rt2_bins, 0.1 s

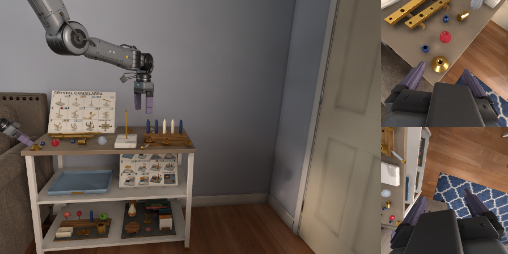R 533 -32 1019, 0 0 -100, 0 -100 0, 94. L 122 460 796, 71 5 -71, 7 -100 0, 94. Base. Camera 5 -1039 1225, 61 76 -24, 79 -61 5

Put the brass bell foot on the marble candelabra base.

0 128 128 128 128 128 128 0 128 128 128 128 128 128 0 125 133 126
